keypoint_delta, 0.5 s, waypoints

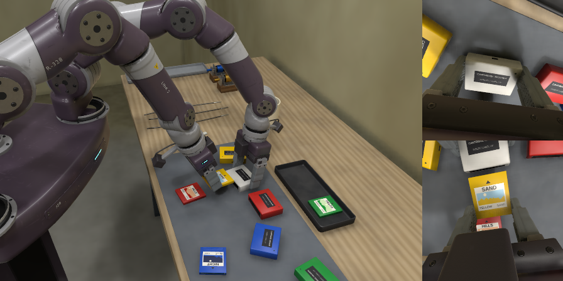R -4 597 686, 31 93 17, 48 0 -88, 56. L 95 632 740, -13 99 -7, 47 0 -88, 78. Base. Camera 651, 0 57 82, 100 0 0

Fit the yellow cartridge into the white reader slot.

R501524502506500492496500509 L500500499496500510504500492 B500500500
